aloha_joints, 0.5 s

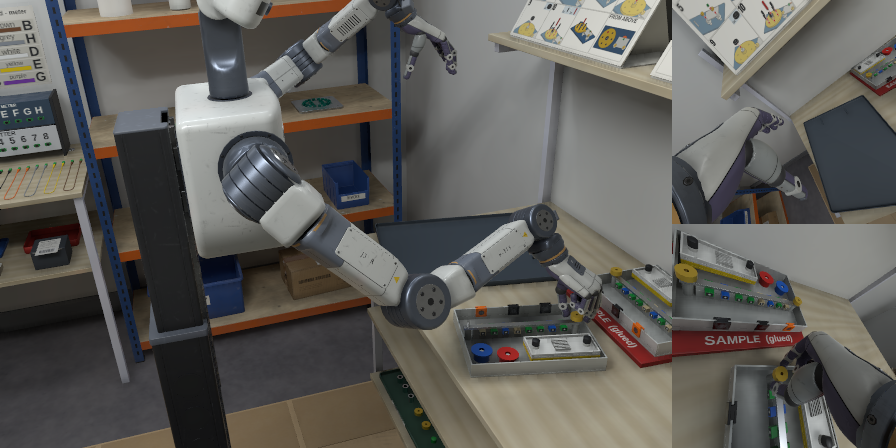R joints 42 9 -31 68 -6 -86 66, 685 -199 51, -1 1 -100, 74 -68 -1, 15, tips 17 26 124, 15 67 126, 7 45 70, -10 42 62, -22 41 56. L joints 96 57 -58 103 75 -98 40, 551 297 464, 0 0 -100, -100 0 0, 96, tips 15 12 123, 21 -106 124, 4 -106 125, -13 -107 122, -28 -104 102. Torso joints 765. Base. Camera -9 -1138 814, 19 88 -44, 97 -23 -6
[1.668, 1.000, -1.020, 1.799, 1.308, -1.706, 0.701, 1.00, 0.015, 0.012, 0.123, 0.021, -0.106, 0.124, 0.004, -0.106, 0.125, -0.013, -0.107, 0.122, -0.028, -0.104, 0.102, 0.728, 0.155, -0.548, 1.179, -0.113, -1.498, 1.145, 0.15, 0.017, 0.026, 0.124, 0.015, 0.067, 0.126, 0.007, 0.045, 0.070, -0.010, 0.042, 0.062, -0.022, 0.041, 0.056, 0.765, 0.000, 0.000, 0.000]

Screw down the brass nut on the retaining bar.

[1.668, 1.001, -1.019, 1.799, 1.308, -1.706, 0.701, 1.00, 0.015, 0.012, 0.123, 0.021, -0.106, 0.124, 0.004, -0.106, 0.125, -0.013, -0.107, 0.122, -0.028, -0.104, 0.102, 0.728, 0.155, -0.548, 1.179, -0.113, -1.498, 1.145, 0.00, 0.004, 0.038, 0.124, 0.028, 0.056, 0.124, 0.007, 0.044, 0.069, -0.010, 0.042, 0.062, -0.022, 0.041, 0.055, 0.765, 0.000, 0.000, 0.000]
